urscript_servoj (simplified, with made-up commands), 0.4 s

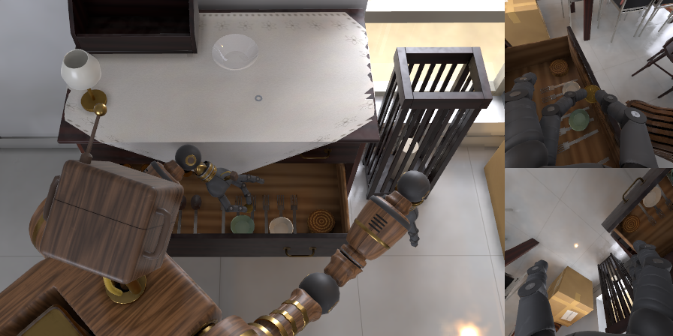R joints 53 0 61 0 -114 -90, 699 -236 386, 0 0 -100, 0 100 0, 126, tips 0 -75 145, 23 74 147, 0 74 147, -23 74 147. L joints -1 15 108 60 -83 28, 492 139 270, 26 -73 -64, -94 -34 1, 11, tips 0 19 145, 23 -83 143, 0 -10 147, -23 -91 139. Torso joints 748. Camera 0 -399 1829, 33 34 -88, 71 -71 -1
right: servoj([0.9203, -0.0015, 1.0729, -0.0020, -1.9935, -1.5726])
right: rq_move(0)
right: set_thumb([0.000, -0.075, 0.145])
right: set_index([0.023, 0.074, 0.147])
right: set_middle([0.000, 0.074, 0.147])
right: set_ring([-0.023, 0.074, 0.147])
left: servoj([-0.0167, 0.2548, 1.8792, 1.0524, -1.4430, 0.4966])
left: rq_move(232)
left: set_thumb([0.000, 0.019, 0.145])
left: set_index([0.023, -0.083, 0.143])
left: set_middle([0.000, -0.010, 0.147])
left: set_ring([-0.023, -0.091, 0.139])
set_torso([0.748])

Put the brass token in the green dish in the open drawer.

right: servoj([0.9176, 0.0005, 1.0781, -0.0004, -1.9960, -1.5721])
left: servoj([-0.0929, 0.2288, 1.6805, 1.0279, -1.2093, 0.3455])
left: rq_move(255)
left: set_thumb([0.000, 0.012, 0.143])
left: set_index([0.023, -0.082, 0.143])
left: set_middle([0.000, 0.001, 0.142])
left: set_ring([-0.023, -0.086, 0.141])
